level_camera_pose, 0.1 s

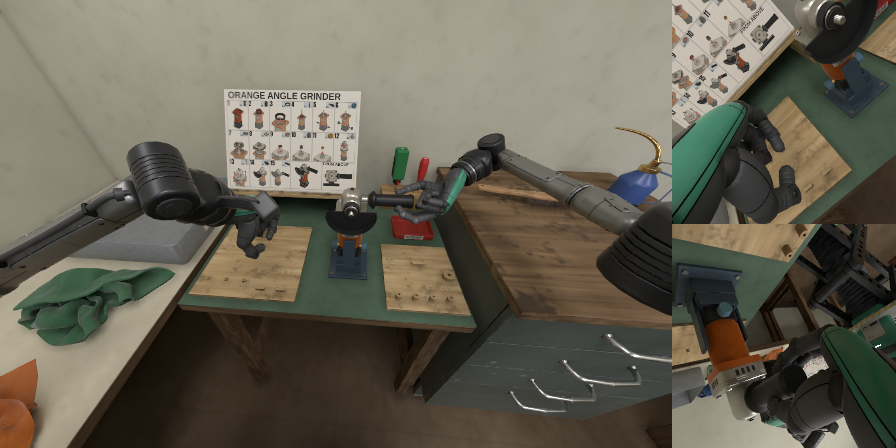R 148 293 434, -100 5 9, -3 68 -73, 22, tips 15 29 123, 25 65 125, 7 67 124, -10 43 56, -22 42 51. L -136 312 307, 0 100 1, -27 0 -96, 7, tips 18 -31 106, 18 -63 108, 6 -44 74, -10 -40 66, -21 -39 59. Base. Head 0 31. Camera 515, 0 64 77, 100 0 0
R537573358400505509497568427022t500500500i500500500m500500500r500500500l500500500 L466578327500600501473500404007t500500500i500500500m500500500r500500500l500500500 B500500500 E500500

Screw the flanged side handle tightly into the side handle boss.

R537573358401504509496565424007t504530488i497485495m499484493l501499501 L466578327500600501473501404008i500501500l500500499
